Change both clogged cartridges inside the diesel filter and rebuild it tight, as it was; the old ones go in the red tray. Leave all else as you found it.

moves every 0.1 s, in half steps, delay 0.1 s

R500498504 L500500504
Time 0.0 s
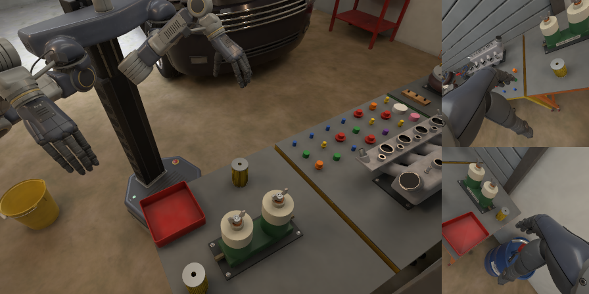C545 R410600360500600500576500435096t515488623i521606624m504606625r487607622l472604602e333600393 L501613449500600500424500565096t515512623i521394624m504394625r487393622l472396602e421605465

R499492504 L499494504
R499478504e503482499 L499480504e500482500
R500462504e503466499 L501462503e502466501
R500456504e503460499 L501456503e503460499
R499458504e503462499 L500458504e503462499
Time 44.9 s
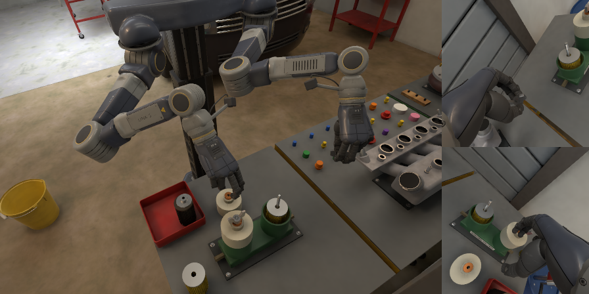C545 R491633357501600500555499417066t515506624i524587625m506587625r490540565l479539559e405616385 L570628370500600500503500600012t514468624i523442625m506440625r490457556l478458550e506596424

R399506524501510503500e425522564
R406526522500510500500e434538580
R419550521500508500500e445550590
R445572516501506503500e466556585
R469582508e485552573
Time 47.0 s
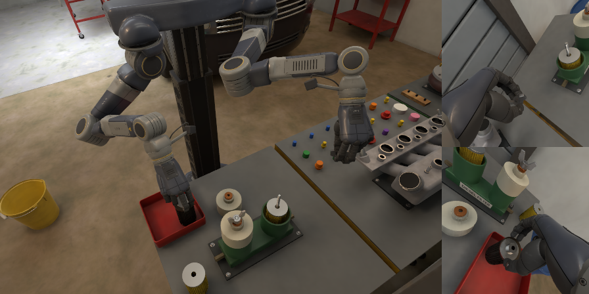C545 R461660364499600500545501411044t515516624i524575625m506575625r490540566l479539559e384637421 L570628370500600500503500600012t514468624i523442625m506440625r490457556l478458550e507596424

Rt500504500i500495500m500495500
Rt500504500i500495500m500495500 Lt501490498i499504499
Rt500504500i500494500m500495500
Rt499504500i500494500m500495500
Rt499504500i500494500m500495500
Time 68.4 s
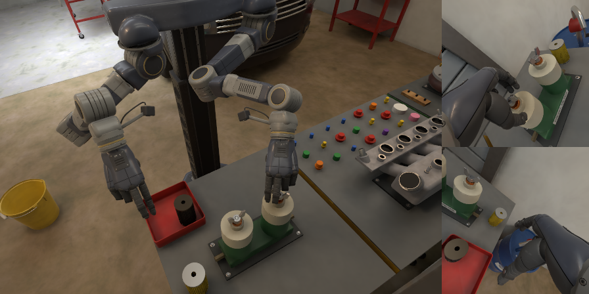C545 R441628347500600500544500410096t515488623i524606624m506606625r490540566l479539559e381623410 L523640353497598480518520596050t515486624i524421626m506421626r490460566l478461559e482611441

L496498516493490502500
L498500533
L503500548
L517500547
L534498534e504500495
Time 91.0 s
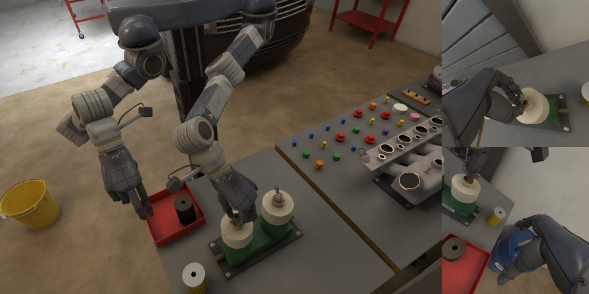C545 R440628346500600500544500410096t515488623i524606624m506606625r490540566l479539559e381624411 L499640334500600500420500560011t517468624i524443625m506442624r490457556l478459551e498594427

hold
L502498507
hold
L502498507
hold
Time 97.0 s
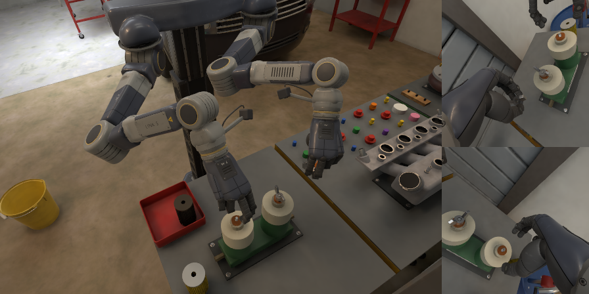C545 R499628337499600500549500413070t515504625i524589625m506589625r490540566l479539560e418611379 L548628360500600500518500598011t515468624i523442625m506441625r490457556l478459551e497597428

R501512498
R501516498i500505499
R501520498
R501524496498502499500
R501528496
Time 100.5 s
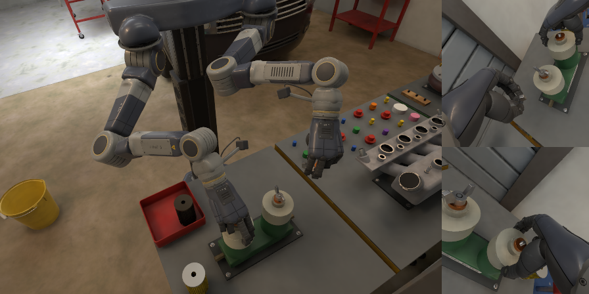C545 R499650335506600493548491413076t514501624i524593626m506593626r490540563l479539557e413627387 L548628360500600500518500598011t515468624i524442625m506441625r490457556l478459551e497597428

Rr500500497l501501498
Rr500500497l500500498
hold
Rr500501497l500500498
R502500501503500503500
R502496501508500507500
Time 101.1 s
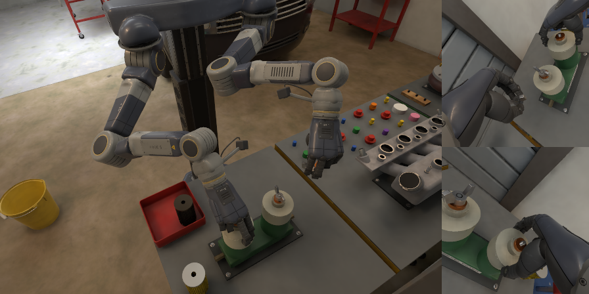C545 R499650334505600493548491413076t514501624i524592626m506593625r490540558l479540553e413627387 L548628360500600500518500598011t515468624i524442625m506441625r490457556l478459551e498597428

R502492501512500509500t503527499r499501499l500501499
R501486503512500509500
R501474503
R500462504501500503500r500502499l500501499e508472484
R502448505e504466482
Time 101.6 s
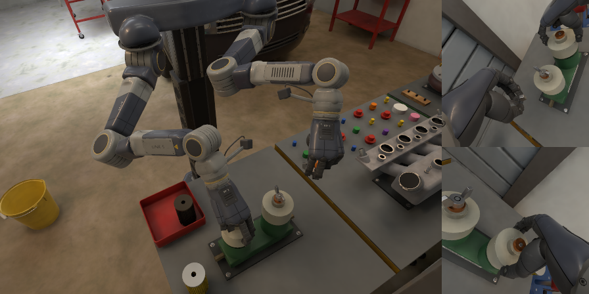C545 R499647334499600501549501413076t516501624i524593626m506593625r490542556l478541552e416622384 L548628359500600500518500598011t515468624i524442625m506441625r490457556l478459551e497597428

R502436505t500526498
R500422506
R500414511
R498428527500498500500
R496454544500496500500e496478494
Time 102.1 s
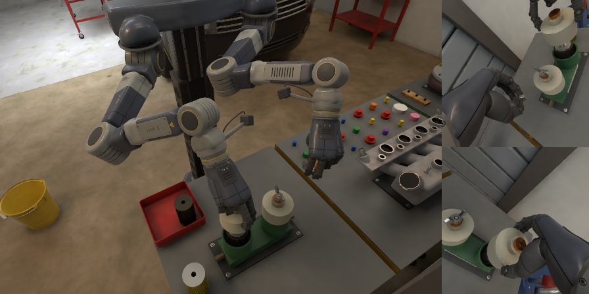C545 R499628336499600500549501413076t515502624i524593626m506593625r490543556l478542551e418612379 L548628359500600500518500598011t515468624i524442625m506441625r490457556l478459551e497597428

R493484564500494500500e486498503
R490506584500490500500e481518512
R489524596500490500500e478532518
R491536599502490501500e480538520
R492552591502492501500e480546525
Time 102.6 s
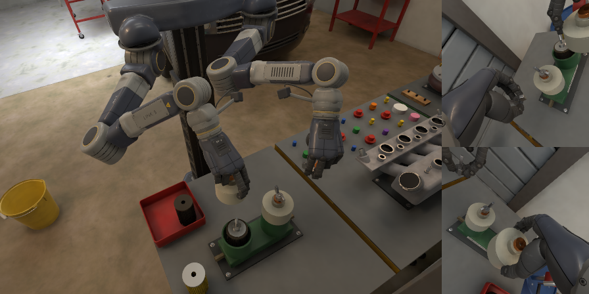C545 R496629356499600500555500417076t515502624i524593626m506594625r490543556l478542551e414614381 L548628359500600500518500598011t515468624i524442625m506441625r490457556l478459551e497597428

R494568579502492501500e480552531
R495584558500494500500e476558540 Lt502490497i498504499m500507497
R497594537500496500500e476560547
R499602521e477558551
R501602509e479550550
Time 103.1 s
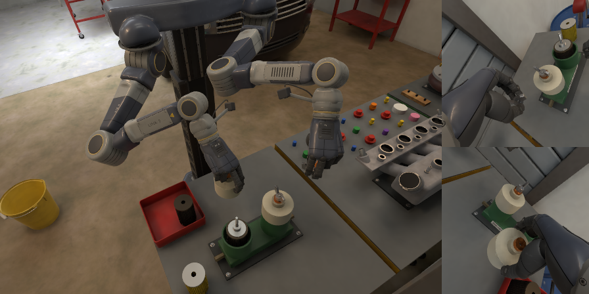C545 R495651372499600501560501420076t515502624i524593626m506594625r490543556l478542551e407629391 L548628359500600500518500598012t516468624i523442625m506441625r490457556l478459551e497598428

R501596503e482542547
R501586503e486534542
R500564504e491524529
R499542504e496514518
R499518502
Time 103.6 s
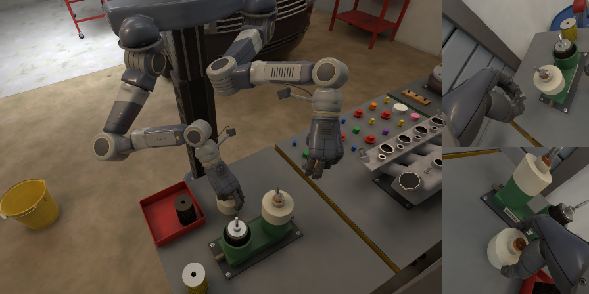C545 R495675373499600501560501420076t515502624i524593626m506594625r490543556l478542551e403640403 L548628359500600500518500598012t516468624i523442626m506441625r490457556l478459551e497598428

hold
R501498503 Lt499490497m500506497
hold
hold
R501498503
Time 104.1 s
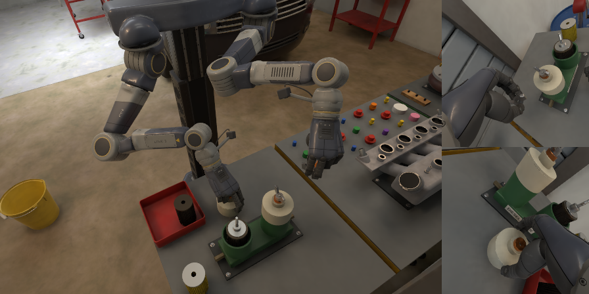C545 R495676372499600501560501420076t515502624i524593626m506594625r490543556l478542551e403641404 L548628359500600500518500598012t516468624i523442625m506441625r490457556l478459551e497598428

R499502502
R499506502
R501506503
hold
hold
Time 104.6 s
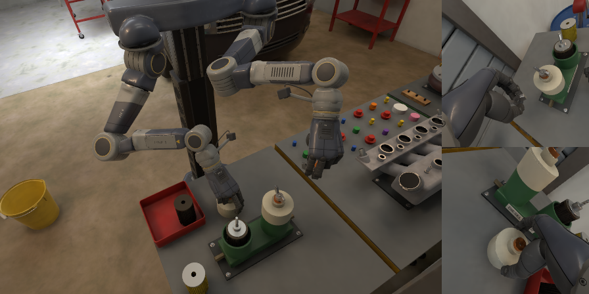C545 R495678372499600501560501420076t515502624i524593626m506594625r490543556l478542551e403641405 L548628359500600500518500598012t516468624i523442625m506441625r490457556l478459551e497598428

hold
R500500504t500512501i499494501m500494500
Rt499500500i500499500m500499500
R499500502t500499500i500501500m500501500
R499496502t500498500i500503500m500503500
R499482502t500498500i500504500m500504500
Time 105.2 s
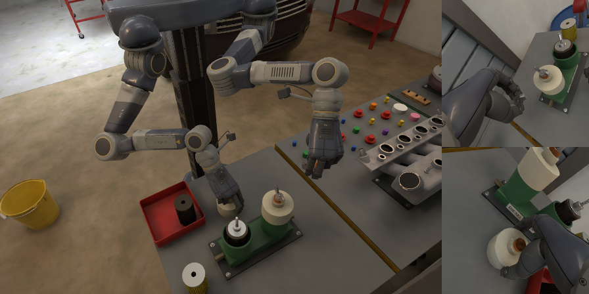C545 R495678372499600501560501420080t515499624i524595626m506595625r490543556l478542551e403641405 L548628360500600500518500598012t516468624i523442625m506441625r490457556l478459551e497598428

R501462503t500491500i500505500m500508500r500499502l500499501
R501436503i500506500m500505500r500497503l501497503
R501414503t501495500i500502500r500499505l500499504e514466456
R502400501r500499503l500499503e518454447
R502396494i499500500r500501505l500501504e522450446
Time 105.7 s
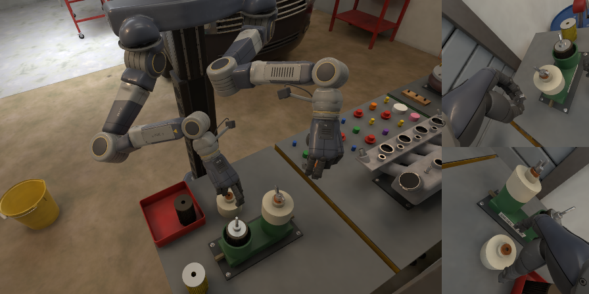C545 R495663372499600501560501420095t515491624i524601626m506602626r490541560l478540554e404637399 L548628359500600500518500598012t516468624i523442625m506441625r490457556l478459551e498598428

R504400478500502500500t500501500i500502499r500499505l501499504e526448448
R507408458500504500500r500499505l501499504e527446450
R509424435500508500500e526448459
R511442421500510500500e523452466
R510456410498510499500
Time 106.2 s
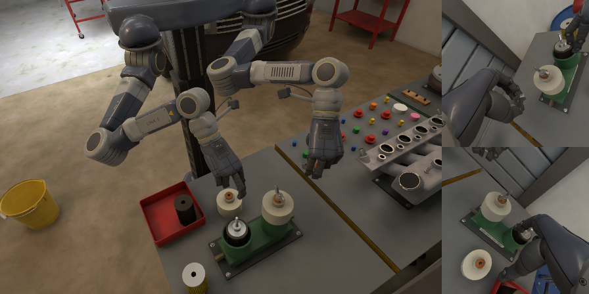C545 R496638360499600501556501417093t515492624i524597627m506602626r490540566l479539559e411623386 L548628359500600500518500598012t516468624i523442625m506441625r490457556l478459551e497597428

R512468404498510499500
R510480410498510499500
R510492423498508499500
R506510451
R502524477498502499500e502506501
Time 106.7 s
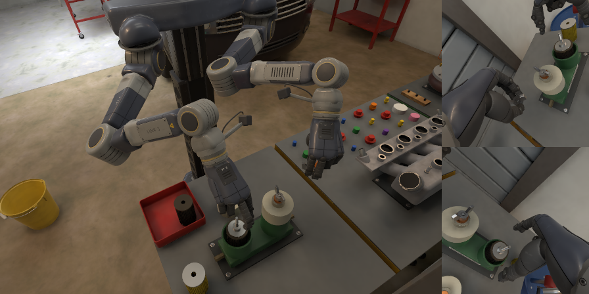C545 R499633336500600501549501413093t515492624i524597627m506602626r490540566l479539559e417615380 L548628359500600500518500598012t516468624i523442625m506441625r490457556l478459551e497597428

R501520496497502501500e497504501
hold
R500500504
hold
hold
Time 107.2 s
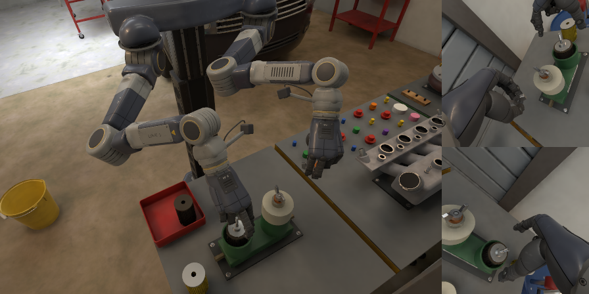C545 R499636335499600500548500413093t515492624i524597627m506602626r490540566l479539559e417615380 L548628360500600500518500598012t516468624i523442625m506441625r490457556l478459551e497598428

R501498503
R501504503t500510501i500499499m500492500
R501516503t500513501i500495499m500489500
R501534503t500512500i500496498m500489500
R501552503501500498500t500509500m500488500 Lt499491497i500504498
R501564503t500509500i500494499m500488500
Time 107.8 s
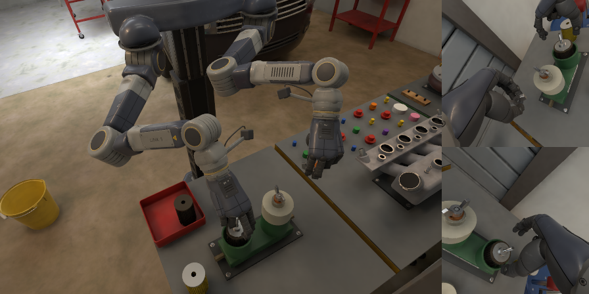C545 R499642335499600500549500413071t515505625i523591626m506590626r490540566l479539559e417618381 L548628360500600500518500598012t516468624i523442625m506441625r490457556l478459551e497598428

R501568503t500510500i500489500m500488500e493534519
R501558503498500499500t500509500i500488500m500488500e496526516
R501542503t500509500i500489500m500494500e498520512
R501528503t500497500i500489500m500499500
Rt501504499i500500499m500496498r500500499
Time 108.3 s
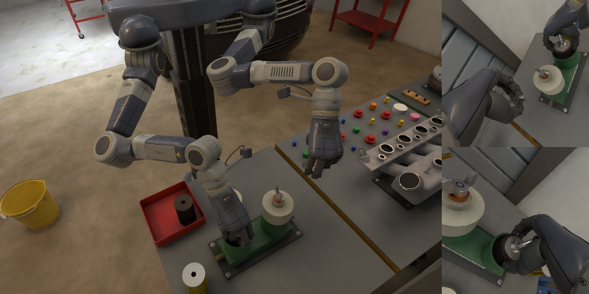C545 R499657334501600500549500413052t514512625i524579626m506578626r490540566l479539559e415626386 L548628360500600500518500598011t514468624i524443625m507441625r490457556l478459551e497597428

R500504504t502512498i500498499m500493497r500500497l500500498
Rt502520497i499497499m500492497l501500497
Rt501518498i499495500m500493499r500500497 Lt501490498
Rt501518497i499492499m500489498r500500497l501501497
Rt501518498r500500497
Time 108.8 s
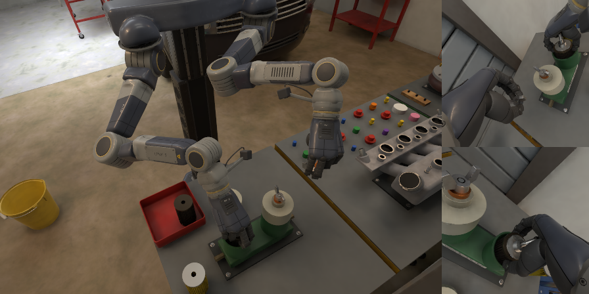C545 R499658335501600500549500413050t516513624i523579625m506578625r490540563l479539557e415627386 L548628360500600500518500598011t514468624i524443625m507441625r490457556l478459551e497598428

Rr500500497l500500498
R501490503t500518498r500500497l500500498
R501476503
R501452503r500501498l500501498
R501428503 Lt502490497
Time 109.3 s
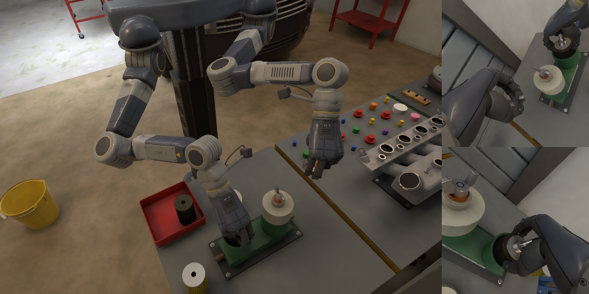C545 R499655334500600500548500413050t516512624i523578625m506577625r490540559l479540553e415626386 L548628359500600500518500598011t515468624i524443625m507441625r490457556l478459551e497598428

R501410503e510452474
R501398503r499501499l500501499e513442471
R502394505e517440472
R500396504e518440475
R501406503r500501499e516446480
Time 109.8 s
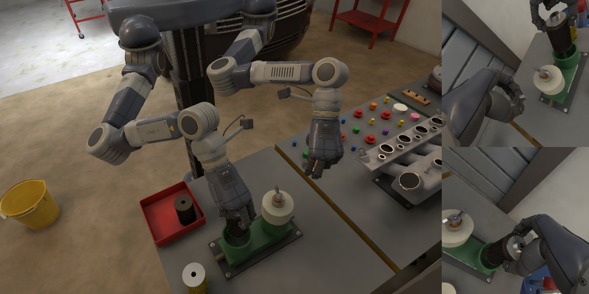C545 R499630334501600500549500413050t516512624i523578625m506577625r490541557l478541552e418614379 L548628359500600500518500598011t516468624i524442625m507441625r490457556l478459551e497597428

R499422502e512450485
R492446505500502500500e503468493
R479472511
R461492518500504500500
R440506524500508500500
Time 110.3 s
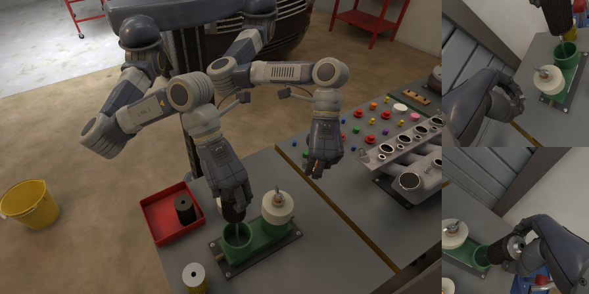C545 R496615336501600500548500412050t516512624i523578625m506577625r490542556l478541551e419603377 L548628359500600500518500598011t516468624i524442625m507441625r490457556l478459551e497597428

R422514531500510500500
R410516535500510500500
R405516537500510500500e428530543
R405516537502510501500e426528549
R405518537501510503500
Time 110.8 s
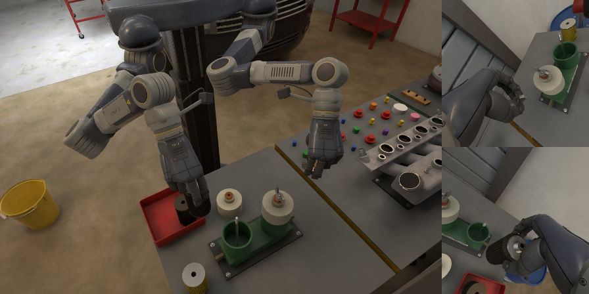C545 R473619344501600500539499408050t516512624i523578625m506577625r490542556l478541551e402611385 L548628359500600500518500598011t516468624i524442625m507441625r490457556l478459551e497597428

R407520538499510502500
R412530535500510500500
R420544532502508501500
R435562525502508501500
R455580517e484564582
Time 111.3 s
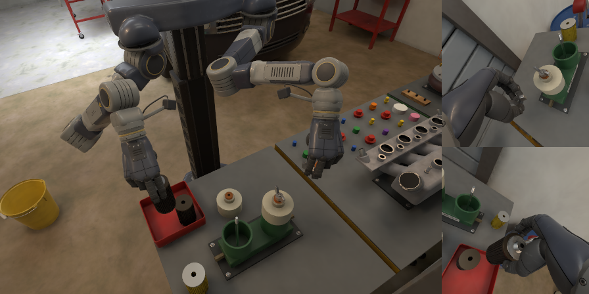C545 R449629352501600500531499405050t516512624i523578625m506577625r490542556l478541551e386624404 L548628360500600500518500598011t516468624i524442625m507441625r490457556l478459551e498598428

R476588512499502502500e496560578
R491586507e510556566
R499570504e513544550
R501550503e511530532
R501528503
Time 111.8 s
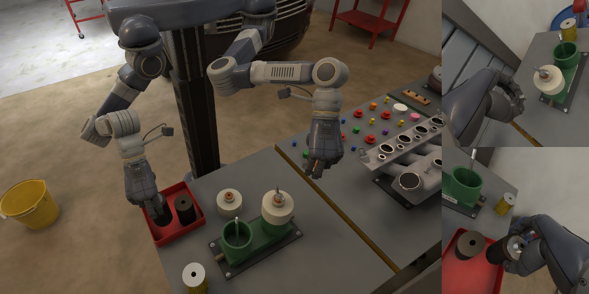C545 R444651354501600500529500404050t516512624i523578625m506577625r490542556l478541551e386640424 L548628359500600500518500598011t516468624i524442625m507441625r490457556l478459551e498597428

hold
hold
R500498504
hold
hold
R501508503t499518498r500501499
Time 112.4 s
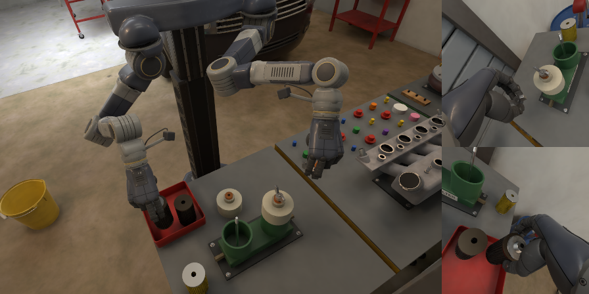C545 R444654354500600500529500404050t516512624i523578625m506577625r490542556l478541551e387642426 L548628359500600500518500598011t516468624i524442625m507441625r490457556l478459551e498598428

R501522503
R499536502 Lt501490497i499503500
R499542502
R500536504
R500524504
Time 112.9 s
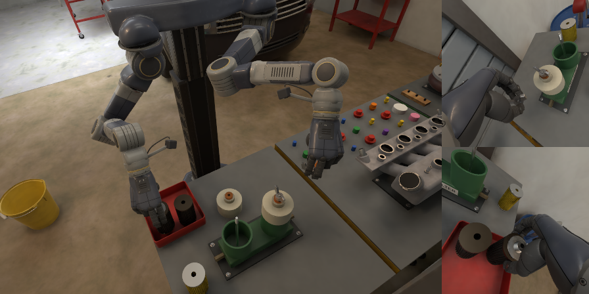C545 R444663354500600500529500404050t514512624i523578625m506577625r490543556l478541551e390646431 L548628359500600500518500598012t516468624i524442626m507441625r490457556l478459551e498598428

R501516503
R501510503
R501504503
hold
hold
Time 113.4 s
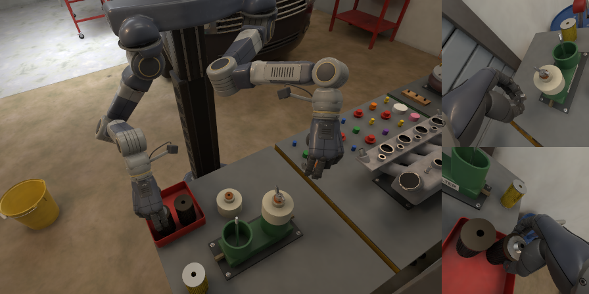C545 R443666354500600500529500404050t514512624i523578625m506577625r490543556l478541551e391648435 L548628359500600500518500598011t516468624i524442626m507441625r490457556l478459551e498598428

R500500504t501514499i500494500m500492499
Rt500505500i500498500m500497500
Rt500499500i500501500m500501500
R499496502t500498500i500502500m500502500
R499482502t500497500i500504500m500503500e490488486
R501464503t500496500i500504500m500504500e484480475
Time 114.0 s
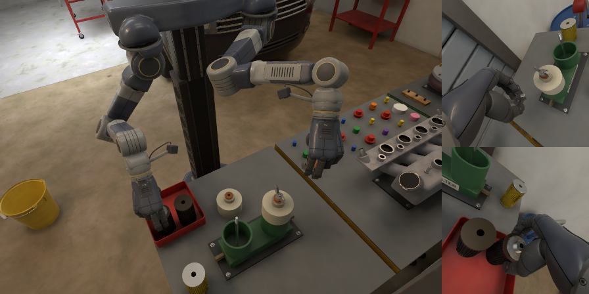C545 R443666354500600500529500404055t514510625i524580625m506579626r490543556l478541551e391649435 L548628360500600500518500598011t516468624i524442626m507441625r490457556l478459551e498598428

R502446501t500490500i500512500m500513500r500498504l500499502e482474461
R505436498t500488500i500514500m500516500r500499504l501498505e485468449
R517452477500498500500t500491500r500498507l500499504e493468438
R532476454500496500500m500506499e505470431
R544492433500494500500t501500500r500500503l500500502e516470423
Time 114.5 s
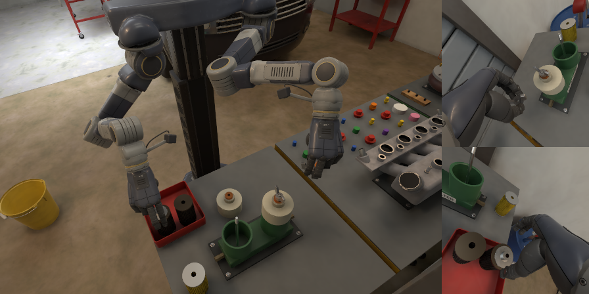C545 R446654350500600500530500405084t514497625i524595625m506596626r490541562l478540555e388641424 L548628360500600500518500598011t516468624i524442626m507441625r490457556l478459551e498597428

R551498421500492500500i500501500r500500502e524468419
R554498418500492500500r500500502e531466422
R554498418498492499500r500500502l500500502e538466427
R552498417498492499500r500500502e543466431
R552502419498492499500e548466435
